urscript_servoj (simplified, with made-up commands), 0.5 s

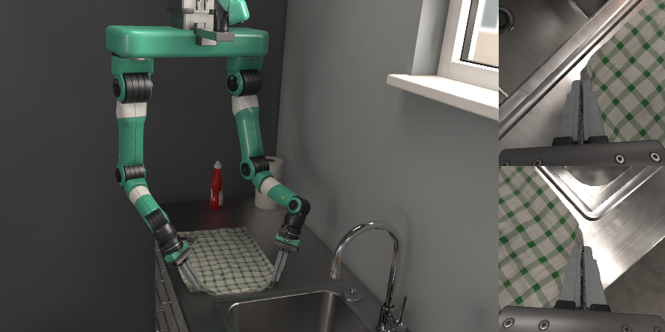R joints -3 -13 91 -152 54 -41, 284 -92 29, 40 40 -82, 56 -82 -12, 2. L joints 11 9 71 -154 76 -66, 347 164 31, 18 -40 -90, -77 -62 12, 3. Torso joints 529. Base. Camera 1565 -688 927, -81 48 -33, 49 87 6
right: servoj([-0.0563, -0.2293, 1.5856, -2.6556, 0.9387, -0.7179])
right: rq_move(247)
left: servoj([0.1988, 0.1655, 1.2422, -2.6886, 1.3276, -1.1572])
left: rq_move(247)
set_torso([0.529])
set_base([0.000, 0.000, 0.0000])

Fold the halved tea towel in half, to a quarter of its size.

right: servoj([-0.1014, -0.2898, 1.7568, -2.7390, 0.9328, -0.7525])
right: rq_move(255)
left: servoj([0.1851, 0.0473, 1.5223, -2.7039, 1.3459, -1.2200])
left: rq_move(255)
set_base([0.000, 0.000, 0.0002])
